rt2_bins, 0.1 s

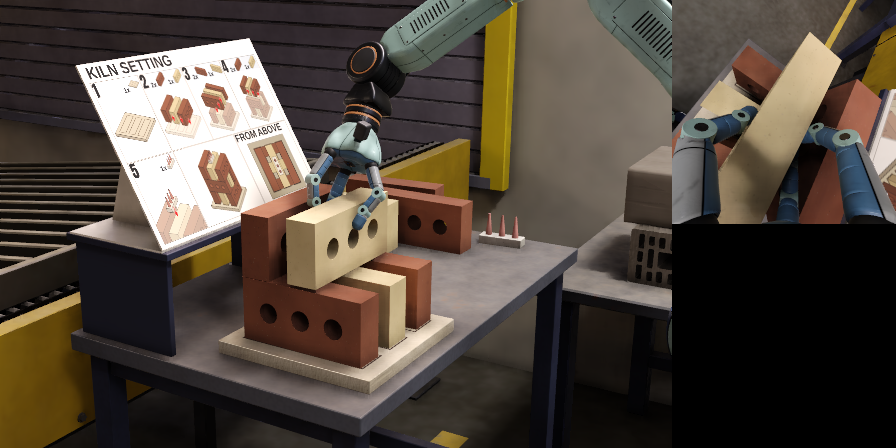R 469 354 204, -9 58 -81, 99 17 1, 38, tips 0 -41 147, 7 18 140, -10 17 141. Base. Camera -408 1524 633, 57 -77 -29, -80 -60 0

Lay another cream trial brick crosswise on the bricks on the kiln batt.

0 128 128 126 128 128 128 214 128 128 128 128 128 128 128 128 128 128 128 128
